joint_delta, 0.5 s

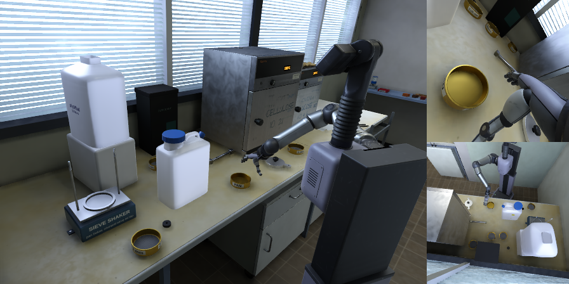R joints 107 18 49 102 -130 -44 97, 526 30 80, 3 1 -100, 97 23 3, 81, tips 13 -31 89, 18 110 90, 3 110 91, -11 111 88. Torso joints 741. Base. Camera -535 639 769, 85 -32 -41, -33 -94 5

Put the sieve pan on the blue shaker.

R475441518453516486512500t500500501m500499501r500499500 B500500500
